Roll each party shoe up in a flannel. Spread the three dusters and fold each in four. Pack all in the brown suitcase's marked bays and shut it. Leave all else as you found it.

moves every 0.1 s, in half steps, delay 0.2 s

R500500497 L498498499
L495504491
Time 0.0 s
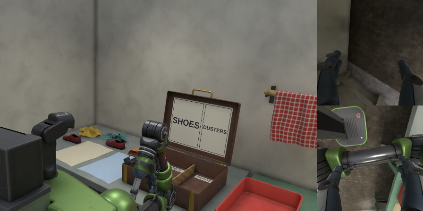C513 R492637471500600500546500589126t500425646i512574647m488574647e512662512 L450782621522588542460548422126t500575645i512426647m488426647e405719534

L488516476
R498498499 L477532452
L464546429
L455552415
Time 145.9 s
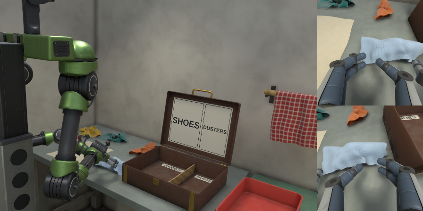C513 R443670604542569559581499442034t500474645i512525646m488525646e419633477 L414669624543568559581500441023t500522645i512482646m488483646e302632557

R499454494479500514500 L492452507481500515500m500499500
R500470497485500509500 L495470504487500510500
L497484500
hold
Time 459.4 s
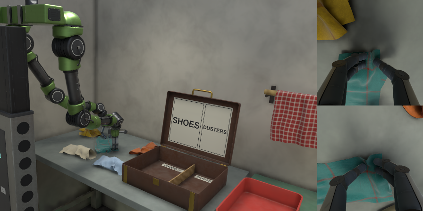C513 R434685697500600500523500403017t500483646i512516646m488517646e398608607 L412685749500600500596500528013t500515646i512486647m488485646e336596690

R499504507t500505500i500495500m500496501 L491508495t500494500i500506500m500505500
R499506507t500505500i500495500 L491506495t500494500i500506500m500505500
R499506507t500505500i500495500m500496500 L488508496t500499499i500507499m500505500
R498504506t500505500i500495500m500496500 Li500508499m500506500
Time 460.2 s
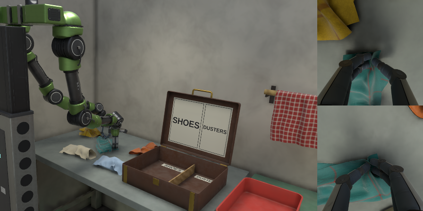C513 R433685700500600500523500403001t500492646i512508647m488511647e398607609 L410685748500600500596499528002t500513647i512495648m488493647e334598689

Rm500493500 Lt500485494i500512495m500508496
R498504499t500506497i500495498m500496498 L497506498t500485493i500513494m500509495
Rt500511495i500491497m500494497
Rt500516493i500488495m500491495
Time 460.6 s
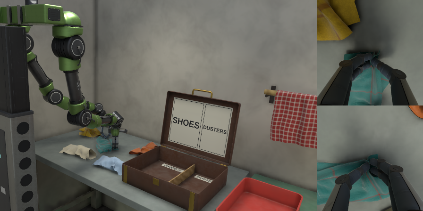C513 R434685700500600500523500403000t500490647i512507647m488507648e399607609 L410685748500600500596500528000t500510646i512496647m488494646e334598689

Rt500516493i500488495m500490495
hold
hold
hold
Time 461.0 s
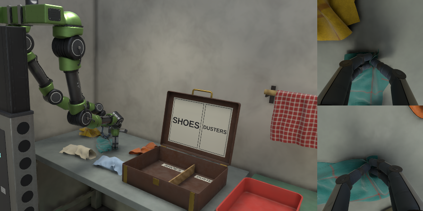C513 R433685700500600500523500403000t500493645i512506647m488507647e398607609 L410685748500600500596500528000t500510645i512497647m488495646e334598688

R497498498500500497500 L495496496
R495490496501500493500 L495488496498502499500
R492480497502502491500 L494478498500502497500
R491472495503502490500t500513494 L494472498501502496500
R489468494503502490500 L492468497501502496500
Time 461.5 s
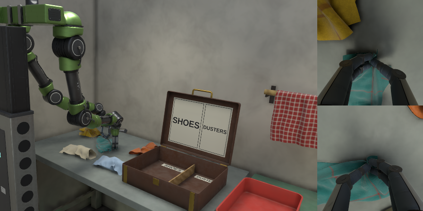C513 R433684700501600500523500403000t500493645i512505647m488506646e398607608 L410685748500600500596500528000t500509645i512497647m488496645e333598688

R489466494503502490500 L492464497502502494500
R488464496503502487500 L491462495
R486462495503502487500 L490462497502502494500
R485460493502502484500 L488462496501502496500
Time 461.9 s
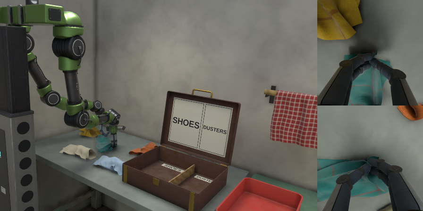C513 R432679699507600502522500402000t500494645i512506647m488506646e395608604 L409679747503600500596497526000t500509645i512497647m488496645e330600686

R482460491502502484500 L488460496501504496500
R480458490503502482500 L488458493501504496500
R479458488503504482500 L486458492501504496500
R480458487503504482500 L485458491502502494500
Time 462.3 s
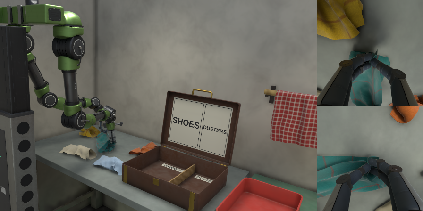C513 R430673699516599503520499402000t500494645i512506647m488506646e393609600 L407673747506600501597494525000t500509645i512497647m488496645e326602683

R478460486503504482500 L483458489502502494500
R477462487503502482500 L482458491502502494500
R475462486503502482500 L482462491501504496500
R474464488503504482500 L482464491499504494500
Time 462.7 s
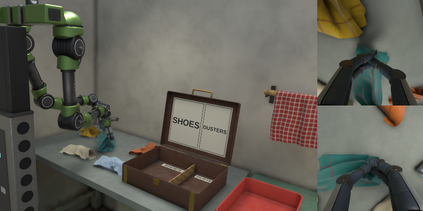C513 R427665697526596504518500402000t500493645i512505647m488506646e391609594 L405666746509600502597491523000t500509645i512497647m488496645e322604679

R475466486502504484500 L483466489501504493500
R474468488502504484500 L483468489501504493500
R475470486503504487500 L483468489502504494500
R475474486503504487500 L480472490502504494500
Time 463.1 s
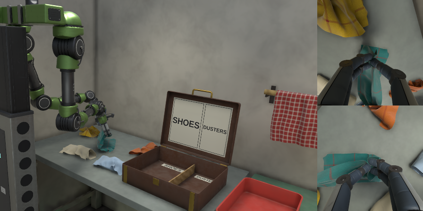C513 R423659695536593506516500401000t500493645i512505647m488506646e390609589 L402659744513599502597487521000t500509645i512497647m488496645e318605677

R477476487501504488500 L483474489502504494500
R479480488501502488500 L485478491501502493500
R482482491502502491500 L488482493501502493500
R488488493 L491488495
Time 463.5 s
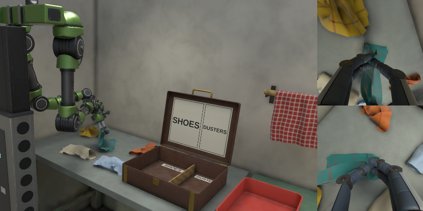C513 R419654693544590506514500401000t500493645i512505647m488506646e390608586 L399654743517599503597483518000t500509645i512497647m488496645e315606674

R494494495500502497500
hold
hold
hold
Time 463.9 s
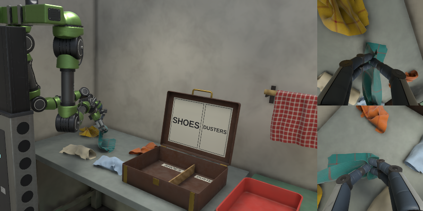C513 R417652692547588506513500401000t500493645i512505647m488506646e390608584 L398652742520598503596480518000t500509645i512497647m488496645e313607672

hold
hold
R501490498501498498500 L501490498
R504480498502494497500 L504480498
R507470498502492497500 L508470499501500498500
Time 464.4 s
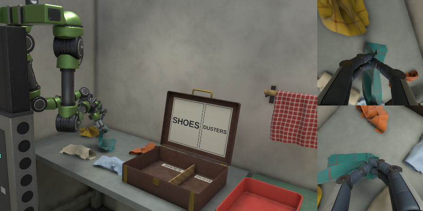C513 R417652692548588506513500401000t500493645i512505647m488506646e390608585 L398652742520598503596480518000t500509645i512497647m488496645e313607672

R508466499501492496500 L510464500
R511462499501490496500 L512462501501500498500
R513460500502490494500 L512460501502500497500
R516458499502490494500 L514458501
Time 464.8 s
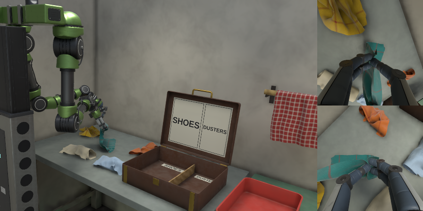C513 R418647692549587509517500401000t500493645i512505647m488506646e390608584 L399647742520598504596479517000t500509645i512497647m488496645e314607673

R517456498501490493500 L517456501501500496500
R520456497501490493500 L520454500
R521454499502490491500 L523454500501500496500
R524454498502492491500 L524452501
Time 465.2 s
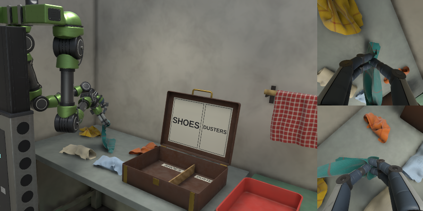C513 R421640692552585513524500403000t500493645i512505647m488506646e390608583 L402640743522597504596477517000t500509645i512497647m488496645e315606674

R526452500503492490500 L526452502501500496500
R528452499503492490500 L529450502
R532450497504492488500 L532450502501500496500
R535450497504492488500 L536448500501500496500
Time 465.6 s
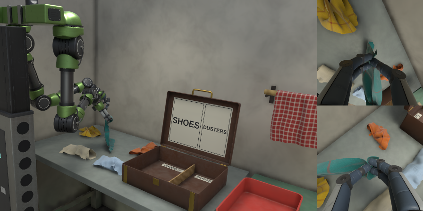C513 R425632692555582517529500404000t500493645i512505647m488506646e389608583 L407632743524597505595475517000t500509645i512497647m488496645e318605677

R537450498504494488500 L536450500501500496500
R538452499504494488500 L538452499501500496500
R541456499504494488500 L539456502501500496500
R541464499503496490500 L542462502
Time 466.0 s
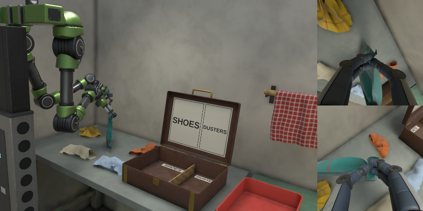C513 R432623692560577521533500406000t500493645i512505647m488506646e389608583 L413624743527596505595473517000t500509645i512497647m488496645e323604680

R541470499502496491500 L542470502500500497500
R540480501 L542478502
R542486502 L540486503
R540492503 L539492505
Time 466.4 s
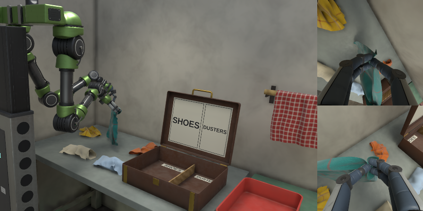C513 R439617693563573524536500407000t500493645i512505647m488506646e388608585 L420618744528596505594471517000t500509645i512497647m488496645e328601683

R539494505 L539494505
R538496507 L536496505
R536496505 L536496505
R534498506 L534496506
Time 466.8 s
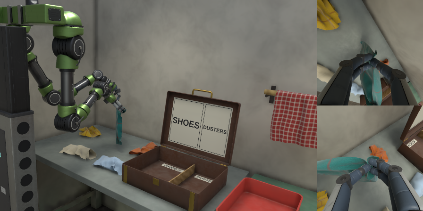C513 R446616694564573525536500407000t500493645i512505647m488506646e388609588 L428616745528596505594471517000t500509645i512497647m488496645e333599686

R528498504 L529496505
R519498502
L506498502
hold
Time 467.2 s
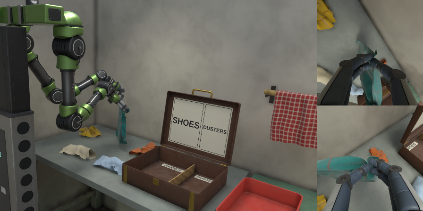C513 R452616695564573525536500407000t500493645i512505647m488506646e390609592 L434616746528596505594471517000t500509645i512497647m488496645e337596688

hold
hold
hold
hold
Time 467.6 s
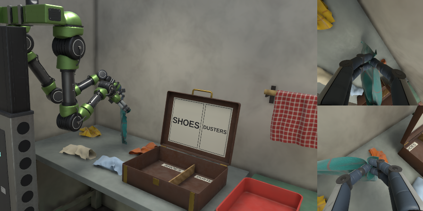C513 R453616695564573525536500407000t500493645i512505647m488506646e390609593 L434616746529596505594471517000t500509645i512497647m488496645e338596689

hold
hold
hold
hold
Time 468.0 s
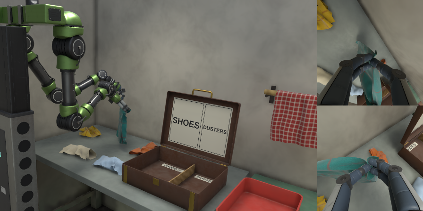C513 R453616695564573525536500407000t500493645i512505647m488506646e390609593 L434616746529596505594471517000t500509645i512497647m488496645e338596689

hold
hold
hold
hold
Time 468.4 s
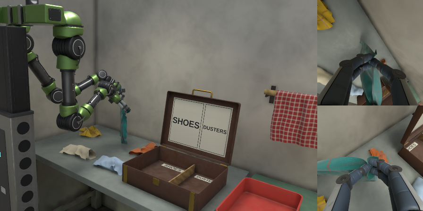C513 R453616695564573525536500407000t500493645i512505647m488506646e390609593 L434616746529596505594471517000t500509645i512497647m488496645e338596689

hold
hold
hold
hold
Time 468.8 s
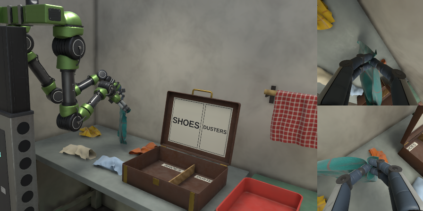C513 R453616695564573525536500407000t500493645i512505647m488506646e390609593 L434616746529596505594471517000t500509645i512497647m488496645e338596689

hold
hold
hold
hold
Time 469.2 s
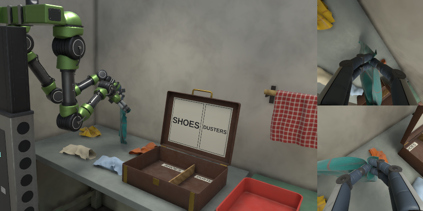C513 R453616695564573525536500407000t500493645i512505647m488506646e390609593 L434616746529596505594471517000t500509645i512497647m488496645e338596689

R490504497 L490502497501500498500
R481510495500500503500 L482508494
R473514492 L475514490
R471516488500500503500 L470516490
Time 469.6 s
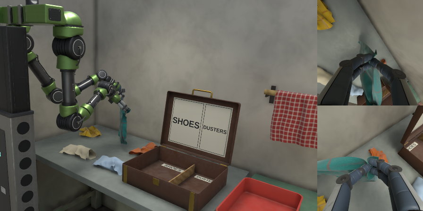C513 R452616695564573525536500407000t500493645i512505647m488506646e390609592 L434616746529596505594471517000t500509645i512497647m488496645e338596689

R470518487499500504500 L469518488
R469520488 L469520488
R467524487498500506500 L467524487
R467526487 L465526486
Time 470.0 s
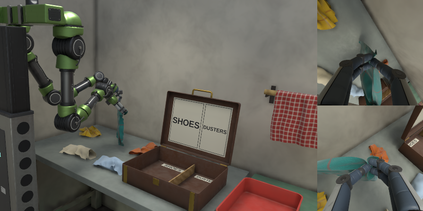C513 R448619693562575524536501407000t500493645i512505647m488506646e388609589 L429619745529595506594470517000t500509645i512497647m488496645e334599686

R463528486498500506500 L463528486
R461528485498500506500 L461528485
R461530485497500508500 L461530485
R461530485497500508500 L461532485
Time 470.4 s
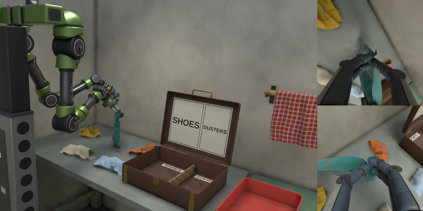C513 R442624691560577524536501407000t500493645i512505647m488506646e387608585 L423624742529595506594470517000t500509645i512497647m488496645e329601683

R461532485497500508500 L459534484
R459532484498500506500 L459534484
R458534483497500508500 L458534483
R458534483497500508500 L458534483
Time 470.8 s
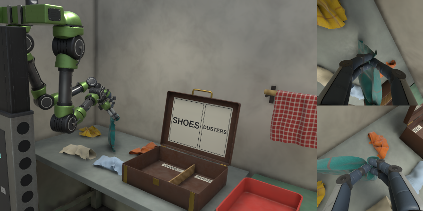C513 R435630689556580522536500407000t500493645i512505647m488506646e386608581 L416630740529595506594470517000t500509645i512497647m488496645e323604678

R459534484497500508500 L457534484
R458536483497500508500 L458536485
R458536483497500508500 L458536485499498502500
R459534484497500508500 L459534484499500504500
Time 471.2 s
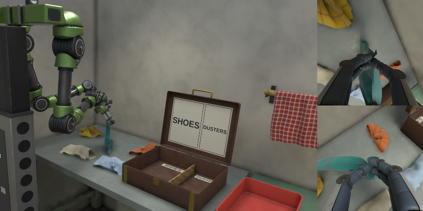C513 R428636686553582520536500407000t500493645i512505647m488506646e386607576 L409636737529595506594470517000t500509645i512497647m488496645e316606673

R459534484498500506500 L459534484
R461532485499500507500 L459532484501500506500
R461532485497500508500 L461532485499500504500
R463530486497500508500 L461530485499500504500
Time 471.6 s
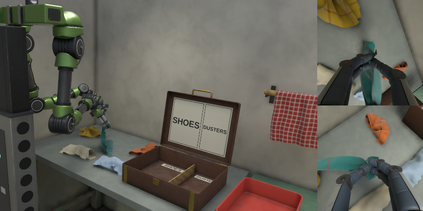C513 R421642684549585519536500407000t500493645i512505647m488506646e387606572 L402642735527596505594472517000t500509645i512497647m488496645e311608669

R463530486497500508500 L463530486499500504500
R464528487498500506500 L464528487
R465526486498500506500 L467526487
R467522487498500506500 L467522487
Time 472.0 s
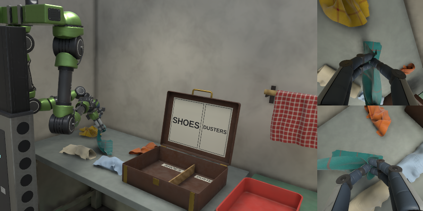C513 R414648681546587518536500407000t500493645i512505647m488506646e388605570 L396648732525597505595475517000t500509645i512497647m488496645e307608665

R468520486498500506500 L470520487
R471518488499500504500 L471518488
R474518488499500504500 L473518489
R477514490499500504500 L476514492
